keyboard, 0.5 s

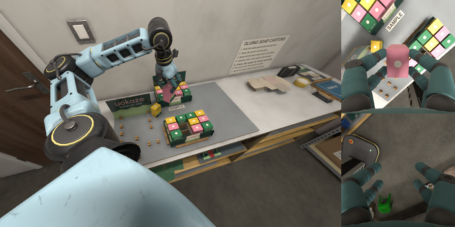R 524 376 -88, 0 100 0, 96 0 -29, 58, tips 19 -37 131, 19 37 131, -19 38 131, -19 -37 131. L -7 322 434, 11 97 20, 86 1 -51, 34, tips 19 24 131, 19 -26 131, -19 -26 131, -19 25 131. Base. Head 43 50. Camera 614, 0 77 64, 100 0 0

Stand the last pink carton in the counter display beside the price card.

L> d59 f15 s77 e21 x15
